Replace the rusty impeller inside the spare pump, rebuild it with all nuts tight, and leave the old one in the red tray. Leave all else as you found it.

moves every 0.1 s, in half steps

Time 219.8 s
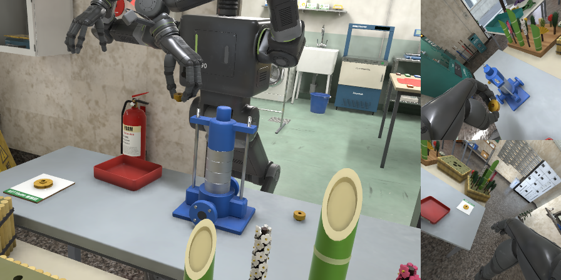C519 R408534559500600500450500413096t515488623i521606624m504606625r487607622l472604602e398521647 L488550473500600499419500558018t516471624i523436625m506439624r490457556l478458551e539473484

L486612522502592499500e500550465
L494614511502582499500e506562458
L498616505501568502500e506578454
L500616500501550502500e501582458
L502618499501528502500e490594463
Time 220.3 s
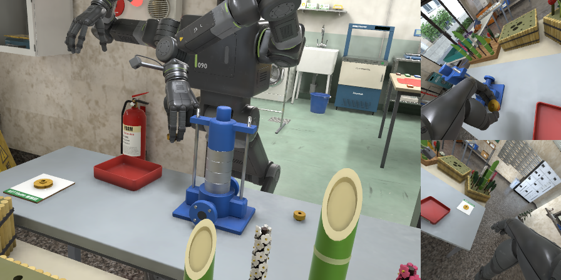C519 R408534559500600500450500413096t515488623i521606624m504606625r487607622l472604602e398521647 L485578476500600500471500596018t516471624i523436625m506439624r490457556l478458551e540489475

L502616499e484606468
L502612499t501480493m500506498e490618472
L502606499e498624477
L503586497e504606485
L504564498
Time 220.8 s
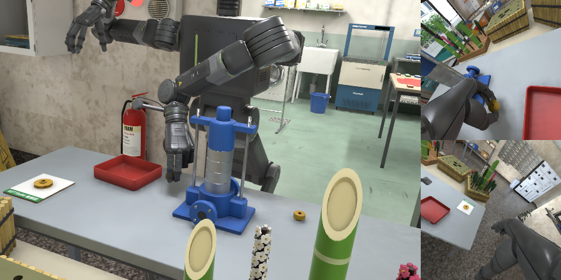C519 R408534559500600500450500413096t515488623i521606624m504606625r487607622l472604602e398522647 L485605476501600501475499597018t515470624i523436625m507439625r490457556l478458551e538516469

L502540499498500501500
L503524501
L500510500
L502502499
hold
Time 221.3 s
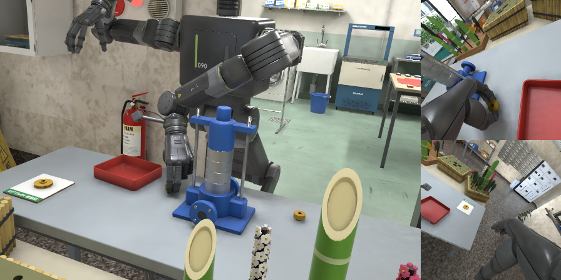C519 R408534559500600500450500413096t515488623i521606624m504606625r487607622l472604602e398522646 L485611476500600500475500597018t515470624i524436625m507439625r490457556l478458551e537521469

hold
hold
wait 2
L501500497
hold
hold
